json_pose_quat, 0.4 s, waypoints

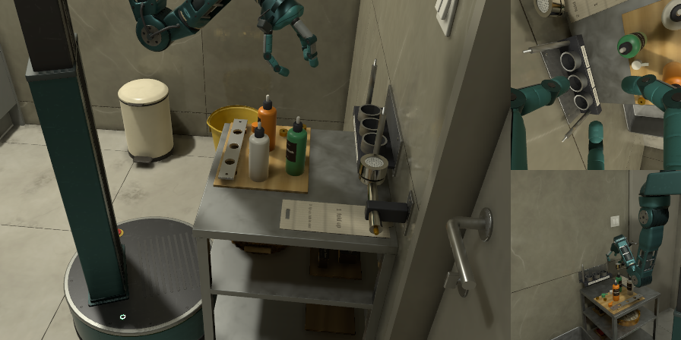R 429 -265 288, 37 -28 -88, -31 86 -41, 65, tips 0 -41 153, 35 20 152, -35 20 152. Base. Camera 53 -1251 773, 21 77 -60, 97 -26 1
{"arm": {"position": [0.429, -0.265, 0.288], "rotation": [0.159, -0.192, 0.951, -0.181], "gripper": 0.065, "thumb": [0.000, -0.041, 0.153], "index": [0.035, 0.020, 0.152], "middle": [-0.035, 0.020, 0.152]}, "base": [0.000, 0.000, 0.000]}

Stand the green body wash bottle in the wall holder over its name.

{"arm": {"position": [0.428, -0.265, 0.226], "rotation": [0.160, -0.192, 0.951, -0.181], "index": [0.035, 0.021, 0.153], "middle": [-0.035, 0.021, 0.153]}}
